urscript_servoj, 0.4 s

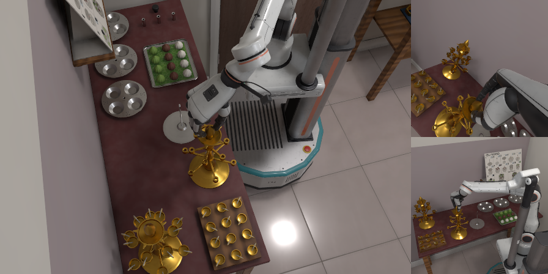R joints -65 1 98 -46 64 36, 364 492 309, 0 1 -100, 92 40 0, 13, tips 20 40 177, 22 86 178, 10 63 99, -14 59 87, -31 57 79. Torso joints 453. Base. Camera 413 1077 1358, -3 -47 -88, -100 7 0
servoj([-1.1405, 0.0163, 1.7121, -0.8104, 1.1193, 0.6266])
rq_move(231)
set_thumb([0.020, 0.040, 0.177])
set_index([0.022, 0.086, 0.178])
set_middle([0.010, 0.063, 0.099])
set_ring([-0.014, 0.059, 0.087])
set_little([-0.031, 0.057, 0.079])
set_torso([0.453])
set_base([0.000, 0.000, 0.0000])

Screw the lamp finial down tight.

servoj([-1.1415, 0.0172, 1.7098, -0.8095, 1.1217, 0.6255])
rq_move(223)
set_thumb([0.009, 0.039, 0.177])
set_index([0.034, 0.088, 0.178])
set_middle([0.010, 0.063, 0.098])
set_little([-0.030, 0.058, 0.078])
set_base([0.000, 0.000, 0.0002])
